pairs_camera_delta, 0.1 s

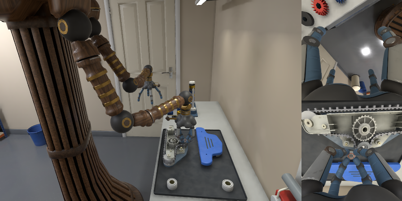R 220 246 1178, 6 93 36, 81 -26 53, 22, tips 0 -23 179, 20 0 179, 0 19 179, -22 0 179. L -7 -19 1768, 6 93 37, 17 35 -92, 195, tips 0 110 179, 110 0 179, 0 -110 179, -110 0 179. Base. Camera 775, -6 -93 -37

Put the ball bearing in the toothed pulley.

R: position x=-5 y=-11 z=+34 rotation rx=+0.5 ry=-1.8 rz=-0.9 grip=-15 thumb thumb_x=+0 thumb_y=+6 thumb_z=-3 index index_x=-10 index_y=+2 index_z=-5 middle middle_x=-1 middle_y=-8 middle_z=-4 ring ring_x=+9 ring_y=+0 ring_z=-4 | L: position x=+0 y=+0 z=+0 rotation rx=+0.0 ry=+0.0 rz=+0.0 | base forward=+0 left=+0 turn_left=+0.0
